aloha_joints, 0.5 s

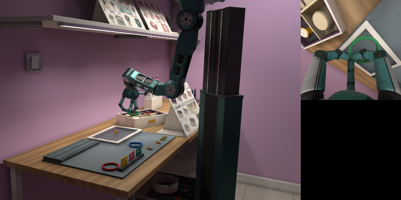R joints 48 6 104 -41 -89 -108, 274 -333 121, 7 -13 -99, 56 82 -7, 7, tips 0 -12 136, 10 6 137, -10 6 136. Torso joints 772. Base. Camera 783 1263 489, -37 -91 -17, -93 37 2
[0.840, 0.101, 1.807, -0.712, -1.558, -1.891, 0.04, 0.000, -0.012, 0.136, 0.010, 0.006, 0.137, -0.010, 0.006, 0.136, 0.772, 0.000, 0.000, 0.000]

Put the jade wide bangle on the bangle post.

[1.102, 0.283, 1.536, -0.703, -1.406, -1.884, 0.00, 0.000, -0.010, 0.134, 0.005, 0.002, 0.132, -0.006, 0.004, 0.134, 0.772, 0.000, 0.000, 0.000]
